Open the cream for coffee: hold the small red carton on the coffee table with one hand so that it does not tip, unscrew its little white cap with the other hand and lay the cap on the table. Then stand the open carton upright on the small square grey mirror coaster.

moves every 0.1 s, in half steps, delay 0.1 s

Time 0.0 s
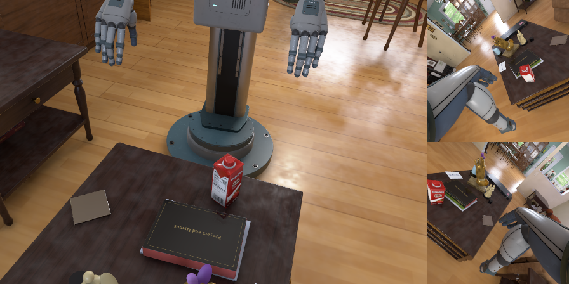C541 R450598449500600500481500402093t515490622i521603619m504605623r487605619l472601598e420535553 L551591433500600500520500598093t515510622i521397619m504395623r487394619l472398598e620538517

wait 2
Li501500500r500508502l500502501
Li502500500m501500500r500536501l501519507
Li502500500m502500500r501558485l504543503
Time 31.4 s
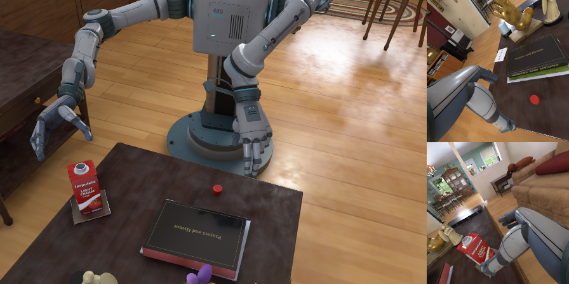C541 R418639406550544425417502445093t515490622i521603619m504605623r487605619l472601599e408620542 L525642403500600500475500597093t515510622i524397619m507395623r491468578l482468570e573569492

done
